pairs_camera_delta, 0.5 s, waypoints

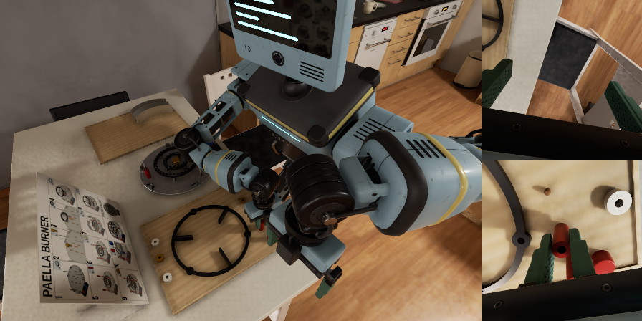R 72 217 887, 1 72 69, 89 -32 32, 19. L 100 187 468, 1 72 70, 62 54 -57, 110. Base. Camera 815, -1 -72 -70

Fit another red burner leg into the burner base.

R: position x=-30 y=-64 z=-18 rotation rx=+0.4 ry=-0.4 rz=-0.5 grip=-19 | L: position x=+1 y=-1 z=+0 rotation rx=+0.0 ry=+0.0 rz=+0.0 | base forward=+0 left=+0 turn_left=+0.0
